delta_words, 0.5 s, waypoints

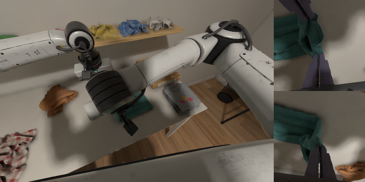R -113 355 197, -26 89 38, -84 -1 -54, 4. L -163 359 300, -3 99 10, -94 1 -34, 4. Base. Head -9 51. Camera 1285, 0 78 63, 100 0 0

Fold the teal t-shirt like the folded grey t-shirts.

R right 44 up 18 away 22 cw 5 tipleft 1 open 2 L right 42 up 18 away 21 tipaway 1 ccw 5 tipleft 2 open 2 B500500500
